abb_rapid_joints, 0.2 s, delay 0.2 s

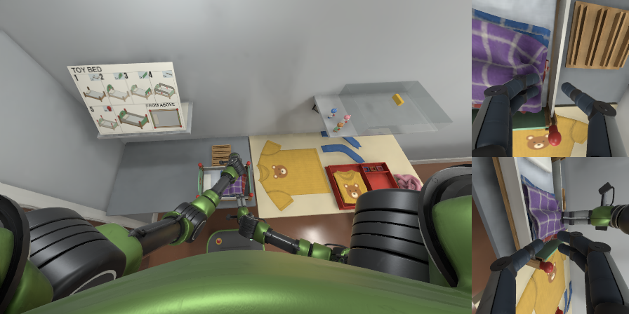R joints -61 -26 98 -18 -57 65, 327 -35 149, 86 11 -49, 49 -2 87, 21, tips 0 -19 146, 12 19 146, -12 19 147. L joints -35 13 58 -46 -39 -119, 540 -16 105, 14 5 -99, 99 -1 14, 35, tips 0 26 145, 12 -25 146, -12 -26 147. Torso joints 836. Base. Camera 97 -5 1063, 47 -3 -88, -6 -100 0
T_ROB_R: MoveAbsJ [-61.2,-26.0,97.5,-17.5,-57.4,64.6], vmax, fine, tool0;
T_ROB_R: g_MoveTo 21.2;
T_ROB_R: Set_thumb [0.0,-19.4,145.5];
T_ROB_R: Set_index [11.5,18.7,146.3];
T_ROB_R: Set_middle [-11.5,19.0,146.7];
T_ROB_L: MoveAbsJ [-34.5,13.0,58.3,-45.6,-38.8,-118.5], vmax, fine, tool0;
T_ROB_L: g_MoveTo 34.5;
T_ROB_L: Set_thumb [0.0,26.2,145.2];
T_ROB_L: Set_index [11.5,-25.3,146.3];
T_ROB_L: Set_middle [-11.5,-25.5,146.5];
Set_torso [836.1];
Set_base [0.0,0.0,0.0];

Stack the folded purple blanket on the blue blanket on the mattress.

T_ROB_R: MoveAbsJ [-63.7,-28.2,102.3,-17.7,-60.6,66.4], vmax, fine, tool0;
T_ROB_R: g_MoveTo 21.5;
T_ROB_R: Set_thumb [0.0,-19.3,145.6];
T_ROB_R: Set_index [11.5,18.8,146.2];
T_ROB_R: Set_middle [-11.5,19.7,147.3];
T_ROB_L: MoveAbsJ [-34.4,10.3,69.2,-38.8,-45.1,-127.5], vmax, fine, tool0;
T_ROB_L: g_MoveTo 34.6;
T_ROB_L: Set_thumb [0.0,26.0,145.2];
T_ROB_L: Set_index [11.5,-25.2,146.3];
T_ROB_L: Set_middle [-11.5,-26.0,146.7];
Set_base [0.0,-0.2,0.0];
